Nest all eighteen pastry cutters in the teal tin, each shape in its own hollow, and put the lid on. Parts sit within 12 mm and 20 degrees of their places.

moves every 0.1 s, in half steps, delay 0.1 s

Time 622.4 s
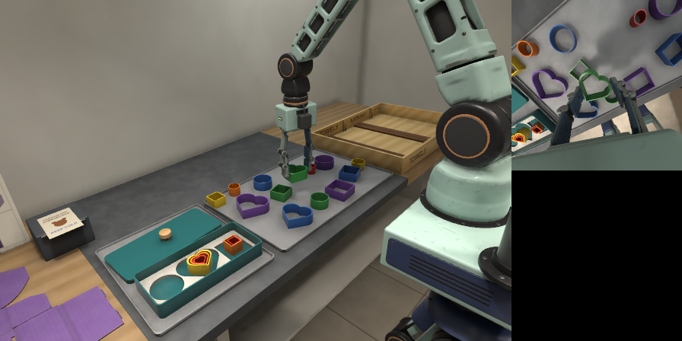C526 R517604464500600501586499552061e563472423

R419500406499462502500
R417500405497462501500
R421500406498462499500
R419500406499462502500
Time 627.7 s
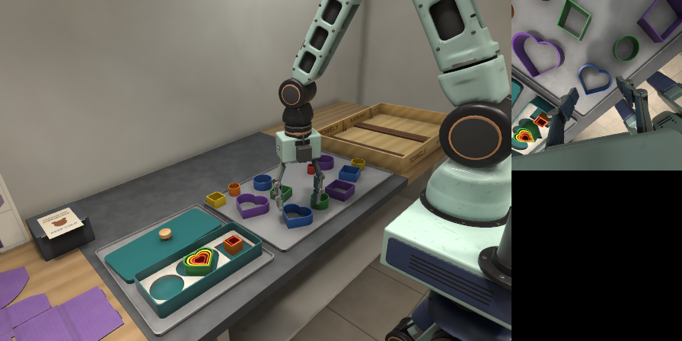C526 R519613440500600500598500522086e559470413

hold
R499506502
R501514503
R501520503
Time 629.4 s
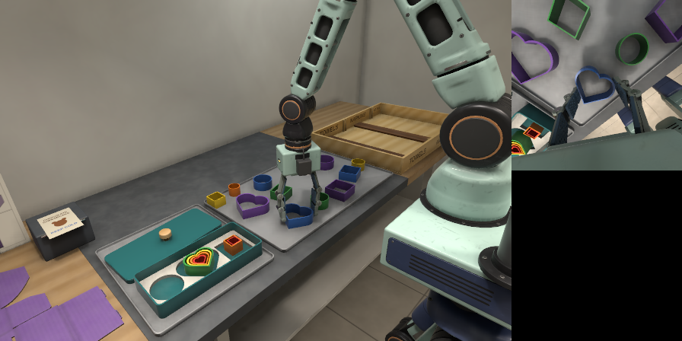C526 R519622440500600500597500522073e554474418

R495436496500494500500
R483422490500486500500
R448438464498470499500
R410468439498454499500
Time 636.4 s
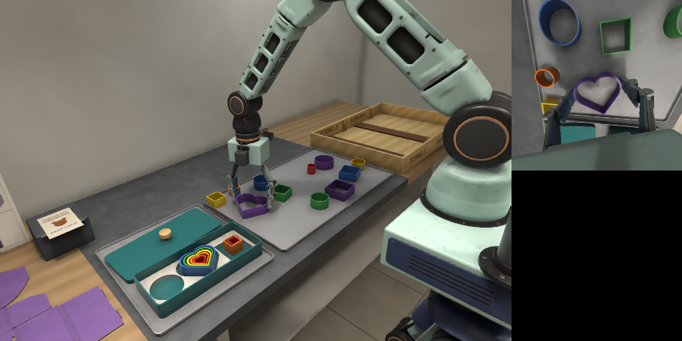C526 R489623459500600500590500457098e536488423

R500484500
R500464500500498500500
R497438496500494500490
R493424488500488500500
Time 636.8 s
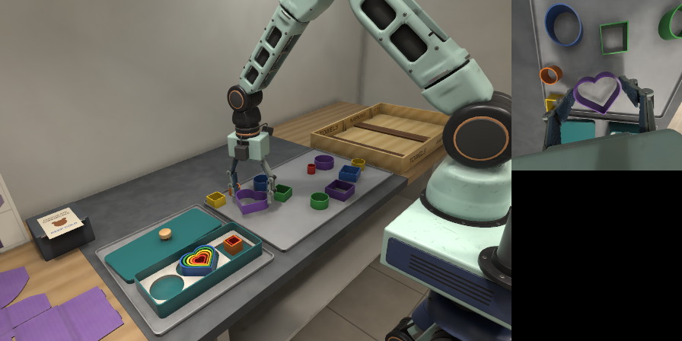C526 R489618459500600500591500458098e538486422

R471438449500474500500
R450464410500458500500
R440484389501448498500
R437494386499442497500
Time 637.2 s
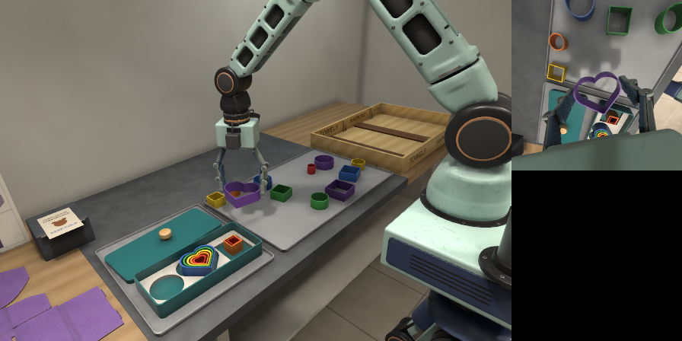C526 R481606445499600500598501481097e542480414

R439498386498440499500
R437502386497440501500
R438504388499440502500
R441510392499442502500e467522480
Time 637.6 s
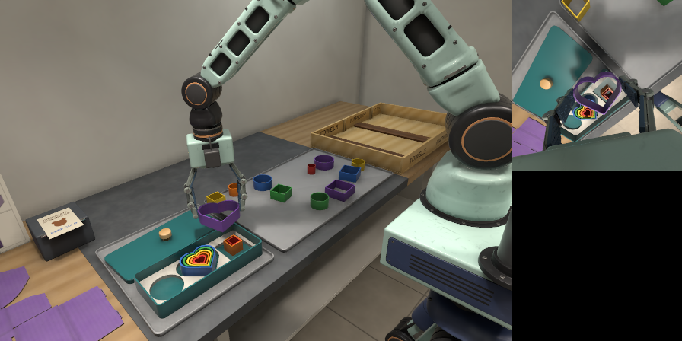C526 R468606420500600500597500526097e536481407

R450518405498446499500
R461522428497452501500
R476524457499464502500
R488524479499476502500
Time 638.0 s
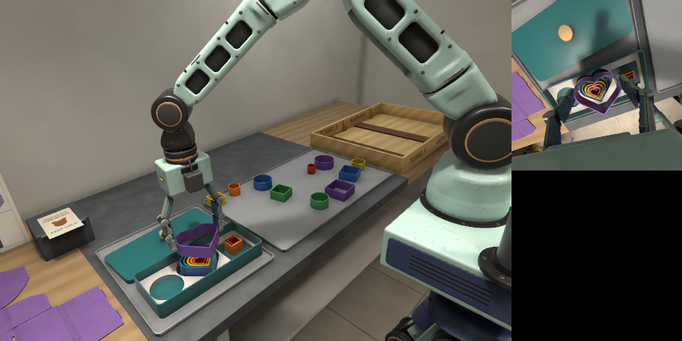C526 R458610401500600500578499563097e528487402

R497516492
hold
R500498500500500500500
hold
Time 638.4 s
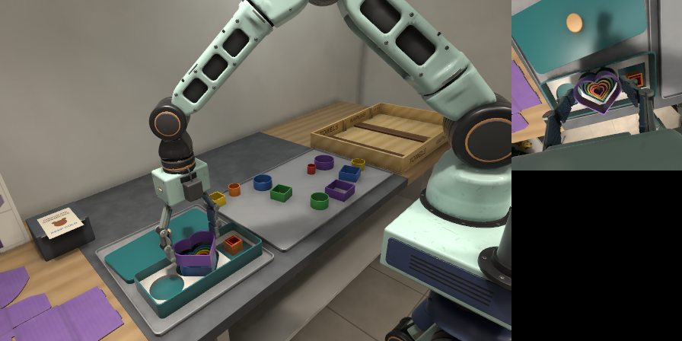C526 R457612400500600500575500566097e527488403

R500500500
R504504502
R504506502
R504508502
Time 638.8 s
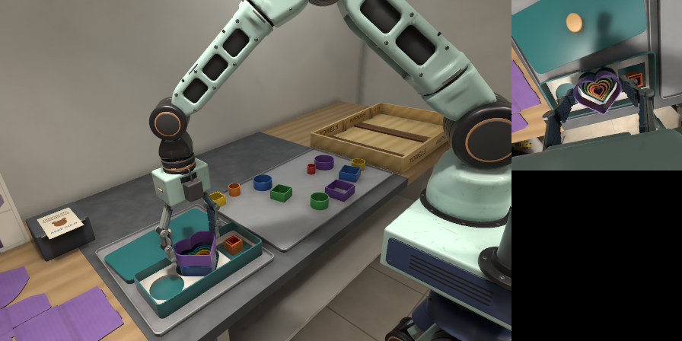C526 R458613400500600500575500566097e527488403

R502512501
R500518500
R500522500
R500526500
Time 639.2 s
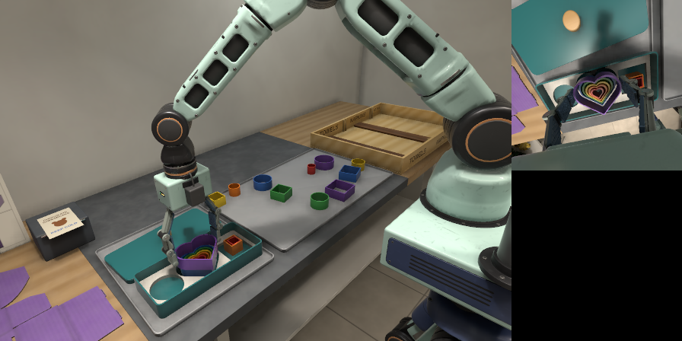C526 R458616400500600500575500566097e526489403

R500526500
R500522500
R500516500
hold
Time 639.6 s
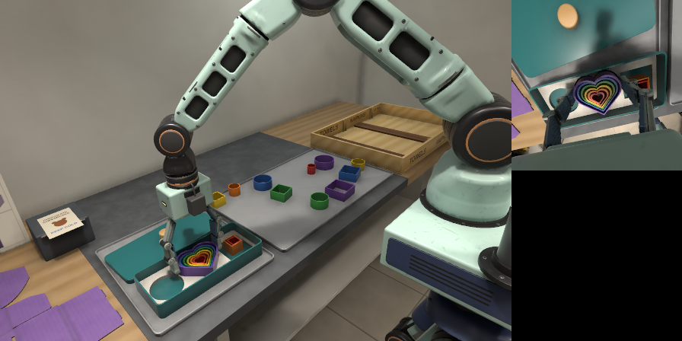C526 R458621400500600500575500566097e523492403

hold
R500500500
hold
R500500500500500500512
hold
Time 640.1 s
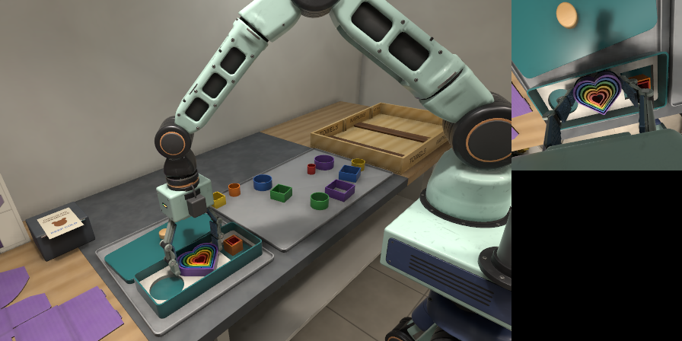C526 R458622400500600500575500566097e523493403

hold
hold
R500498500
R500484500
